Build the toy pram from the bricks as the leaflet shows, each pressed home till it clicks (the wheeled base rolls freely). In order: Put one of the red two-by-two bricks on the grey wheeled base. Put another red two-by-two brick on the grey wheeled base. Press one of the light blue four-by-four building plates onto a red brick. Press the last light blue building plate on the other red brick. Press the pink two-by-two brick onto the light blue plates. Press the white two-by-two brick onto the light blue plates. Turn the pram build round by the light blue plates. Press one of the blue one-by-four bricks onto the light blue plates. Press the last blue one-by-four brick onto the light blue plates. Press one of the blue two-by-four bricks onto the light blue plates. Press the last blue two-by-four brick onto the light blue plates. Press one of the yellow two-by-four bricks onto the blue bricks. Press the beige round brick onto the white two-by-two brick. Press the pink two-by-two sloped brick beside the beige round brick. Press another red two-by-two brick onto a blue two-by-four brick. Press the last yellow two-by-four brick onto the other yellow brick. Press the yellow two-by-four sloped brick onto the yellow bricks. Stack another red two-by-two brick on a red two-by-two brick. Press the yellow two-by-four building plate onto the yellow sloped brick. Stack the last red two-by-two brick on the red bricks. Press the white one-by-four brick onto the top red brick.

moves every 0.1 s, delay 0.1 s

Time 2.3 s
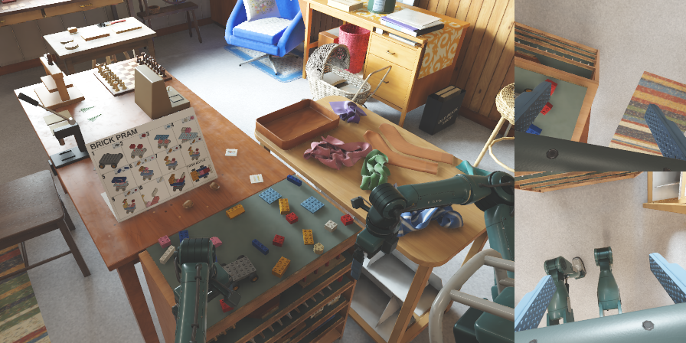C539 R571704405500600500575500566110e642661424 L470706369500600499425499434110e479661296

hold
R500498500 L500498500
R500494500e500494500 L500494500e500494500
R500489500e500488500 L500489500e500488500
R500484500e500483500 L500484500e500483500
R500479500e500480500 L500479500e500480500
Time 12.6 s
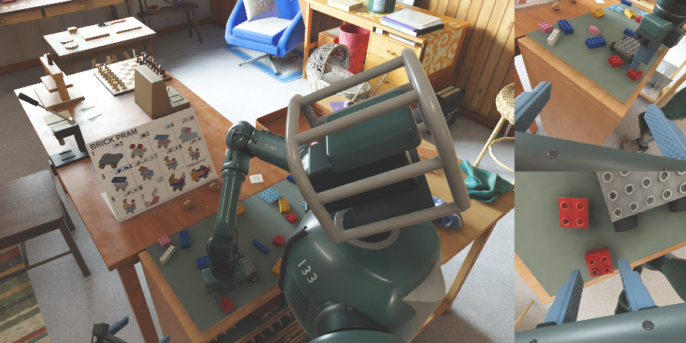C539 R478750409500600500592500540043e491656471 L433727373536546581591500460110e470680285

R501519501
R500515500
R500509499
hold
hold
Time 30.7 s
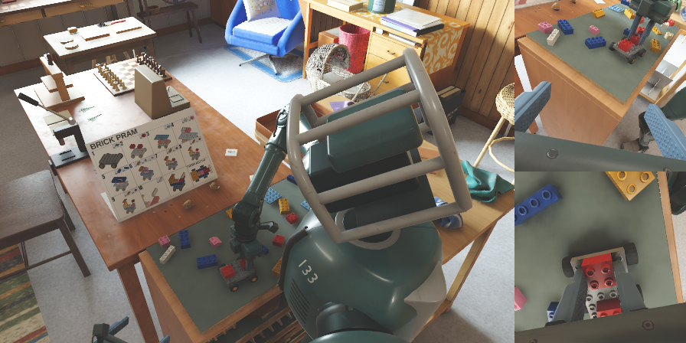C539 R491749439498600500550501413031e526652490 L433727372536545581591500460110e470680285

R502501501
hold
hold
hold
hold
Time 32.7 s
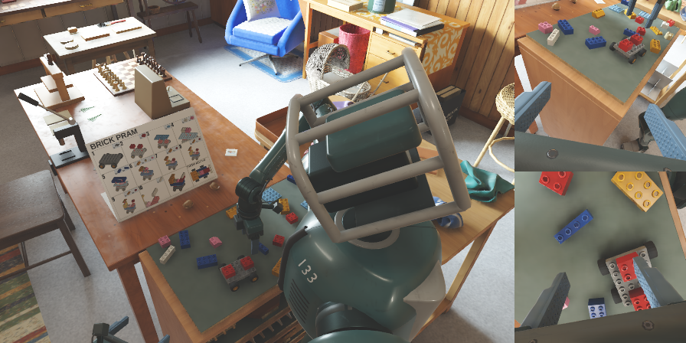C539 R495739457499600500528500404075e547643493 L433727373536545581591500459110e470680285

R513507556500527500500
R513507556500527500500e526494497
R513507555500527500500e520497497
R513507555500528500500e514500498
R513507556500528500500
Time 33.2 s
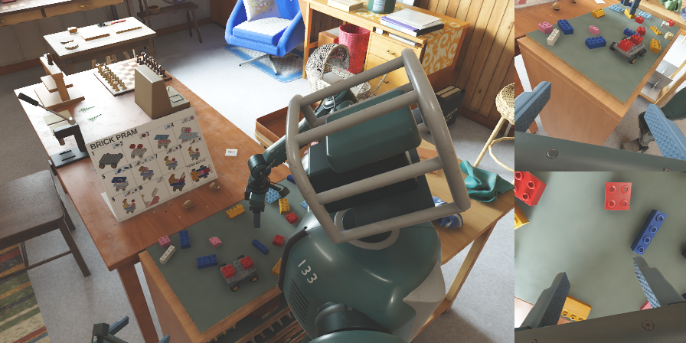C539 R503743490499600499471499404075e560640491 L433727373536546581591500460110e470680285

R513508556500528499500
R513507555500526499500
R512507554501524500500
R512507551501521500500
R510509543500517500500
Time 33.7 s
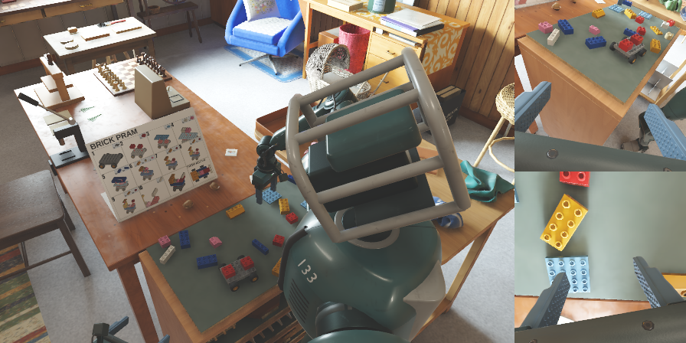C539 R509746517500600500434500425075e558641492 L433727373536546581591500460110e470680285

R507511532500512500500
R504511521501507500500
R502509509
R501506502
hold
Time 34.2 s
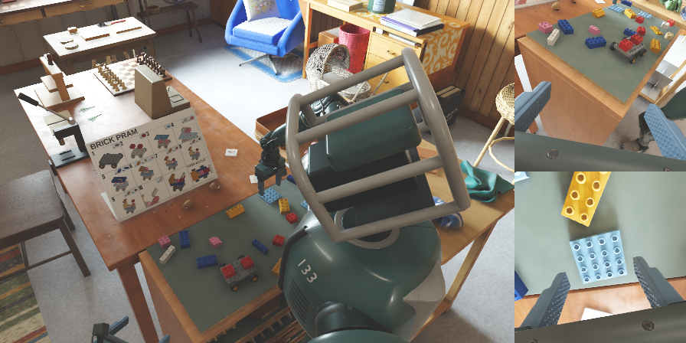C539 R511751526500600500426500433075e551643493 L433727373536546581591500460110e470680285

hold
hold
R500508499
R501515498
R501517499
R500514500
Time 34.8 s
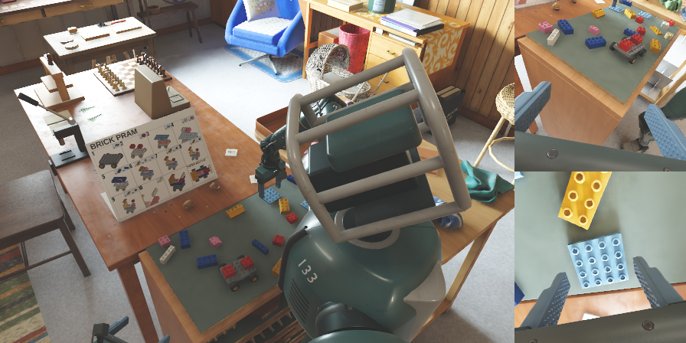C539 R511756526500600500426500433075e547644493 L433727373536546581591500460110e470680285

R500508500
hold
hold
hold
R500500500500500500479
hold
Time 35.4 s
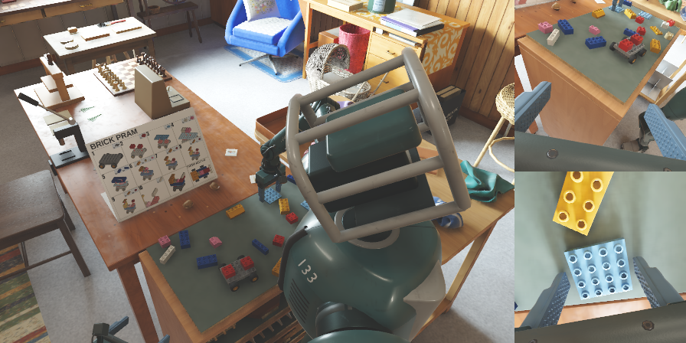C539 R511759526500600500426500433075e545645493 L433727373536545581591500460110e470680285

hold
hold
hold
hold
R500492500
R500477499
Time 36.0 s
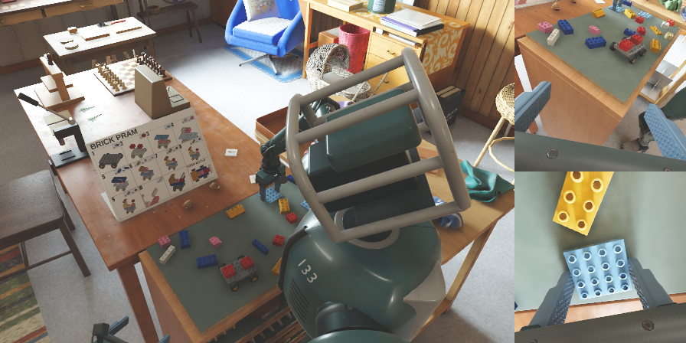C539 R511758526500600500426500433063e546645493 L433727373536545581591500460110e470680285

R499461497500498500500
R499450494500494500500
R496453481500488500500
R491466461499481499500
R487483446499476499500
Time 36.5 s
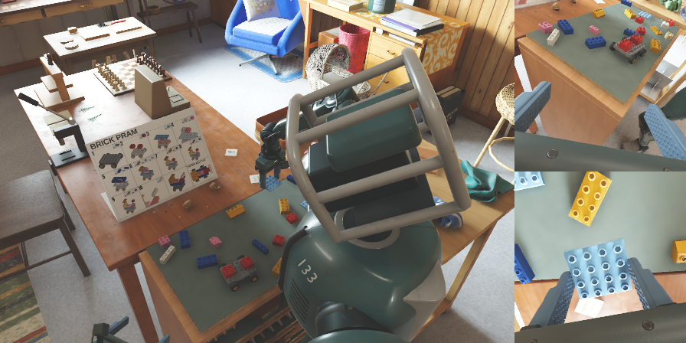C539 R510737520499600501435500424063e564637490 L433727373536545581591500459110e470680285

R486497440500474500500
R486504438500472500500
R485505437499471500500
R485505438499471500500
R486506438499470500500
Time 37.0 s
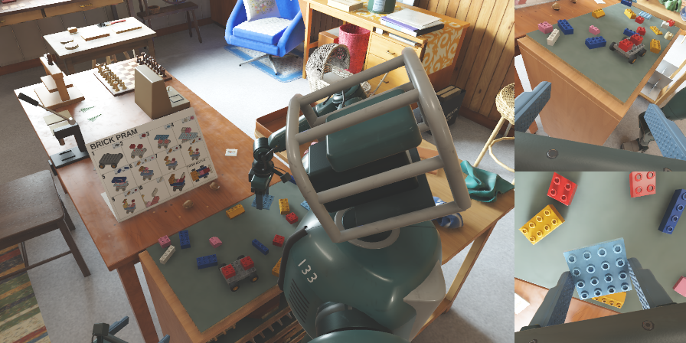C539 R501736484500600501487501401063e562636491 L433727373536545581591500459110e470680285

R486505438499471500500
R485505438500472500500
R486505440500474499500
R486505443499477500500
R488507451499481500500
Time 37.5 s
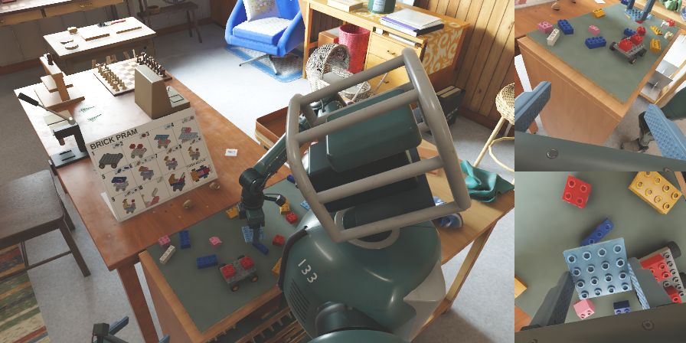C539 R495738454500600500533500406063e543645493 L433727373536546581591500460110e470680285

R491510461500486500500e462517497
R494511475500492500500
R497509490
R501507498
hold
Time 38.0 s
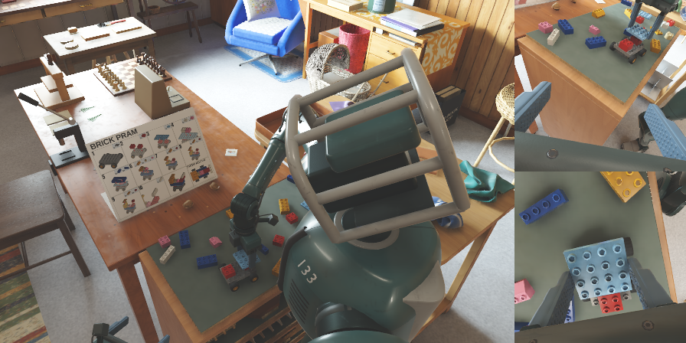C539 R491743440500600500549500413063e530651491 L433727373536545581591500459110e470680285

hold
hold
R500501500
R499503500500499501500
R500504500
R500504500
